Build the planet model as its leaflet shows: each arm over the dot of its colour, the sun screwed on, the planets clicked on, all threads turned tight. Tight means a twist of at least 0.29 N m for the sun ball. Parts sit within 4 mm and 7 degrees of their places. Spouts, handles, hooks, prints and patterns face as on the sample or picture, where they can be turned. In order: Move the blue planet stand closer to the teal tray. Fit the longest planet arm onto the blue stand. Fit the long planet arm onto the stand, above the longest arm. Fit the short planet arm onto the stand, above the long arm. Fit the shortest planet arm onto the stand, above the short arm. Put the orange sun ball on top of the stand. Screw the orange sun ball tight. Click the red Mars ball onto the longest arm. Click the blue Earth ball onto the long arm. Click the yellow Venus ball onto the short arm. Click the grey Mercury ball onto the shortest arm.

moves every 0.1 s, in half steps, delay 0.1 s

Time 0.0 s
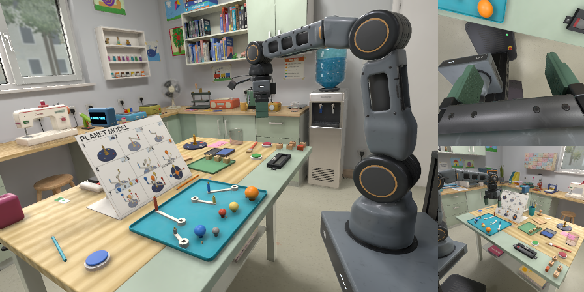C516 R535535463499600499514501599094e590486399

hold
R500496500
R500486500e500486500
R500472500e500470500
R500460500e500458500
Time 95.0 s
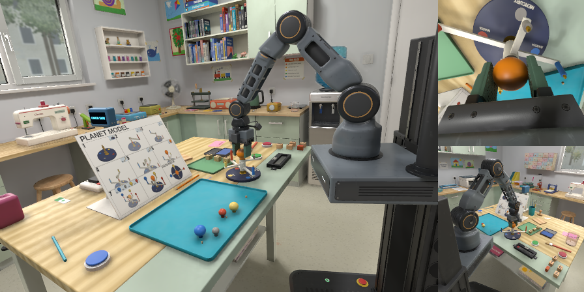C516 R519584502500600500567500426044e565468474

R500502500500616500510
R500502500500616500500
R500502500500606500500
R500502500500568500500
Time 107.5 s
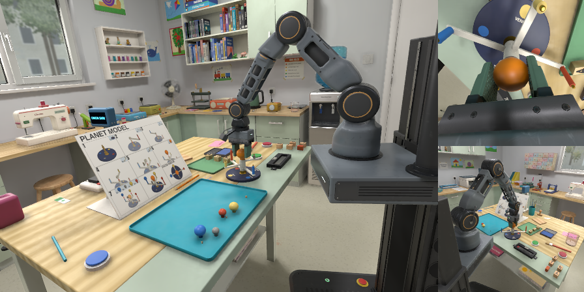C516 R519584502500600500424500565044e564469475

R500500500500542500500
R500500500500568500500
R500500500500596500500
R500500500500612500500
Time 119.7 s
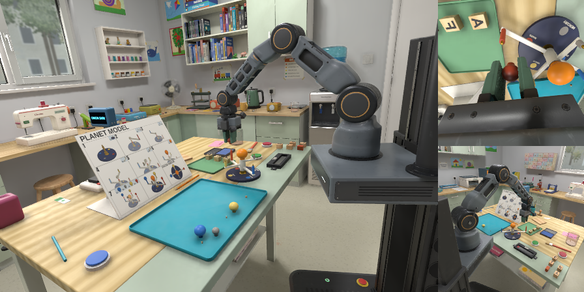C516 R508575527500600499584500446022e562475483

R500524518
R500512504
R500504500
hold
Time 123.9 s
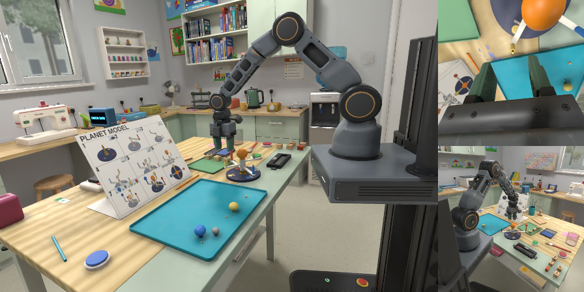C516 R500574493500600500582500443049e560470468

R471512375498504500500
R471514373
R471516373500504500500
R471518373
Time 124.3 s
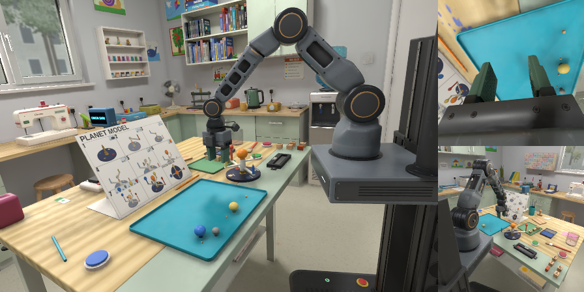C516 R494576467500600500581500441049e556470457

R471518375498504500500
R471522377
R469524377498504502500
R469526375
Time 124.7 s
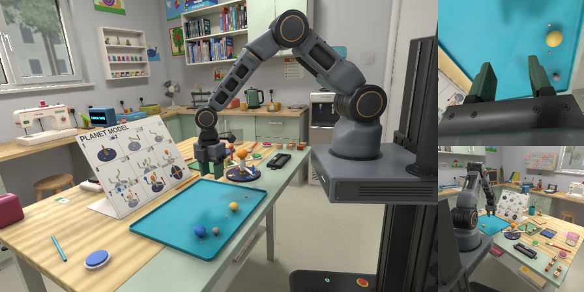C516 R489580440501600500579499439049e551474444

R471528375500504500500
R473532379500504500500
R474536387
R477536401498502500500
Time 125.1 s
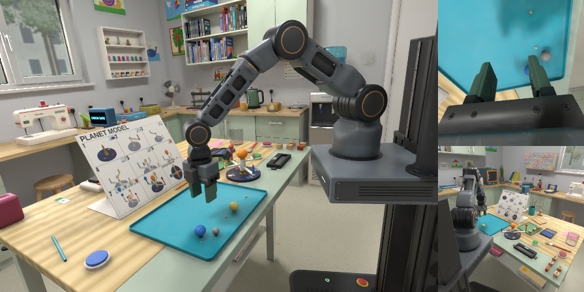C516 R482587411501600500577499437049e545486428

R482534428
R488530457
R494520481
R497510494500502502500
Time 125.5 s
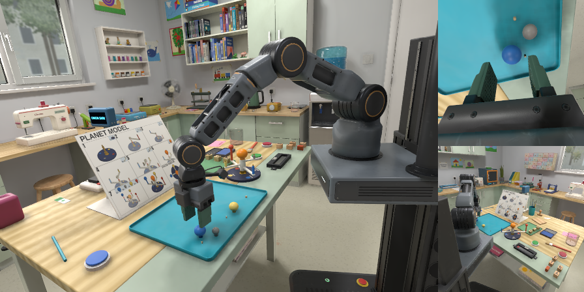C516 R479594398501600499577499436049e542494423

hold
hold
hold
hold
R500516500
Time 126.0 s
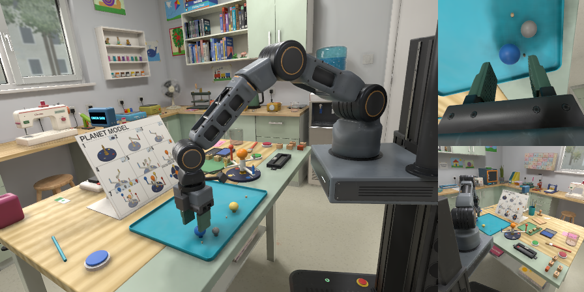C516 R479594397500600500576499435049e542495422

R500532500
R502538500
R502532502
R500518502
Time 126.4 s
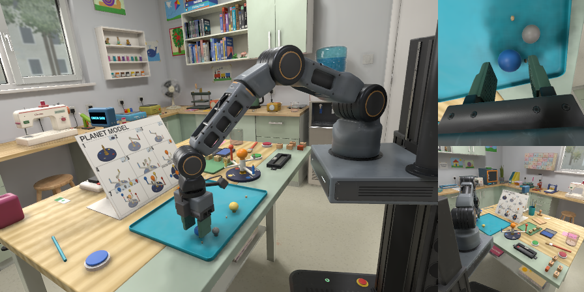C516 R479600397500600500576499435049e541498422

R500508500
hold
R502500500500500500460
R500498500500500500460
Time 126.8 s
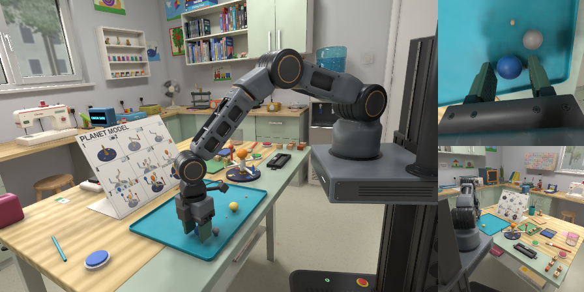C516 R479602398500600500576499435049e540499422

R500498500500500500460
R500500500500500500460
R500500500500500500462
hold
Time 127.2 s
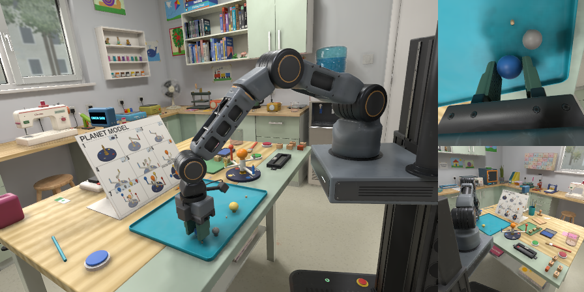C516 R479602397500600500576500435031e540499422

hold
hold
R503478508
R512456521
R528442549
